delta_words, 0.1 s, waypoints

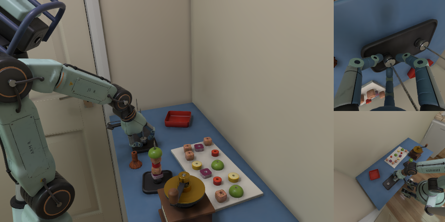R -124 570 926, 23 89 39, 45 -45 77, 34, tips 0 -25 147, 22 13 147, -21 13 146. Base. Camera 605, -2 44 90, 100 5 0

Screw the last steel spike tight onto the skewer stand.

R down 1 away 2 ccw 16 close 1t500500499i500500500m501500500 B500500500
